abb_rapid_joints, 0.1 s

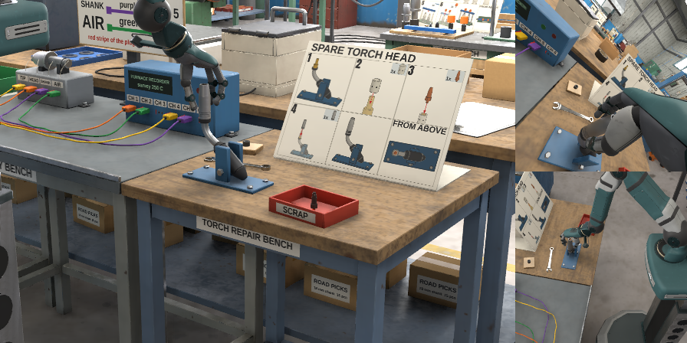R joints 30 47 126 -35 -6, 478 -231 171, 3 -9 -100, 90 -43 7, 39, tips 14 20 125, 25 72 125, 7 75 125. Torso joints 835. Base. Camera -1125 -1064 582, 87 38 -30, 40 -91 1
MoveAbsJ [30.4,47.5,126.3,-34.7,-5.8], vmax, fine, tool0;
g_MoveTo 38.6;
Set_thumb [14.2,19.6,124.5];
Set_index [24.7,71.6,125.5];
Set_middle [6.5,74.9,125.0];
Set_torso [835.1];
Set_base [0.0,0.0,0.0];

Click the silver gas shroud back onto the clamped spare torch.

MoveAbsJ [30.4,43.4,127.8,-32.1,-5.8], vmax, fine, tool0;
g_MoveTo 48.8;
Set_thumb [14.9,14.9,124.4];
Set_index [24.2,78.1,125.2];
Set_middle [6.4,79.0,124.8];
Set_base [0.1,0.0,0.0];
